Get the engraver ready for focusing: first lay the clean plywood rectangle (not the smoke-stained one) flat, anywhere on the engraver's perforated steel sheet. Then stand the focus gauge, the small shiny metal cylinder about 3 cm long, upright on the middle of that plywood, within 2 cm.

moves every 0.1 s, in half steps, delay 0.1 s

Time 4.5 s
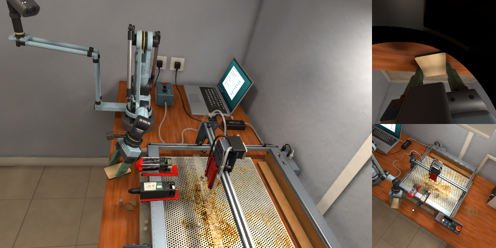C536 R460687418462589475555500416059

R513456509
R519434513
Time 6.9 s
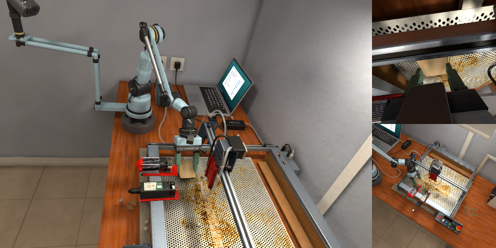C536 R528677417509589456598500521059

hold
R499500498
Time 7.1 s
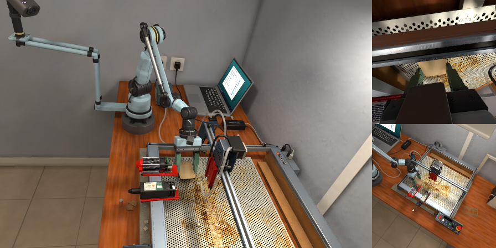C536 R528677417509589456598500521059

R499504498
R501514493
R503522488
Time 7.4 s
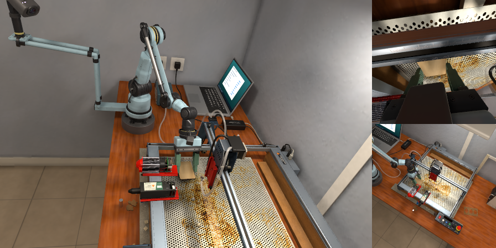C536 R527677416509589456598500521059

R503524488
R502520490500500500515
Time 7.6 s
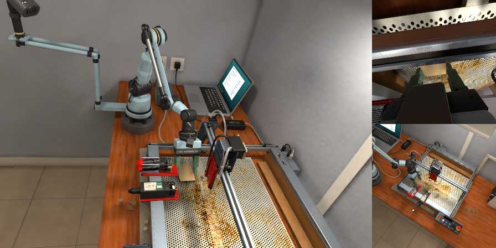C536 R528679415509589456598500521059

R502512495
hold
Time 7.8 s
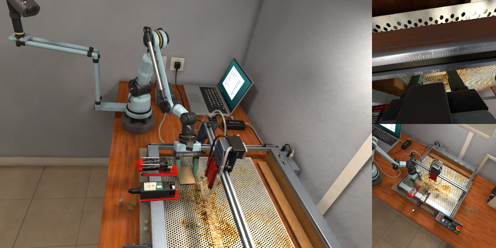C536 R528682414509589456598500521059

hold
hold
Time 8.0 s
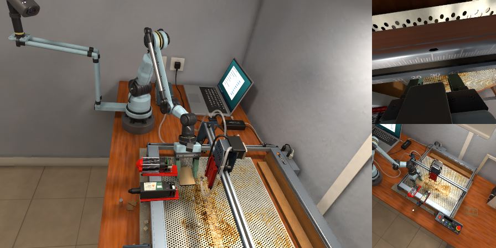C536 R528682414509589456598500521063

hold
hold
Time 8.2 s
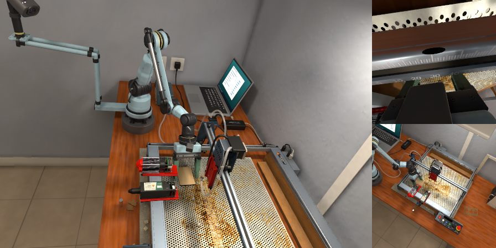C536 R528682414509589456598500521074

hold
R495482509
R492460520501502497500
R478436528503512492500
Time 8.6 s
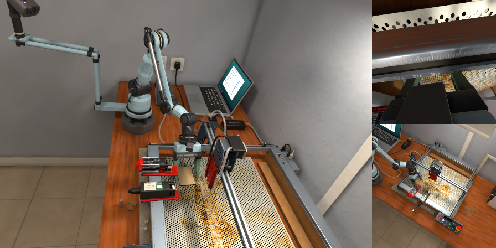C536 R527679415509589456598500520074

R464420531505524482497
R446416526509538473500
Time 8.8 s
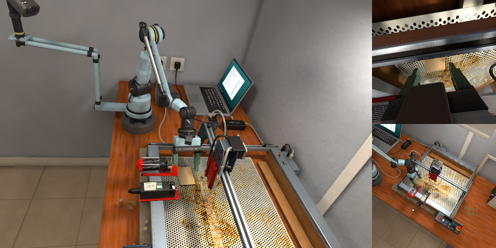C536 R525672418510589456599496515074

R431420518515548466500
R418428504518556463489
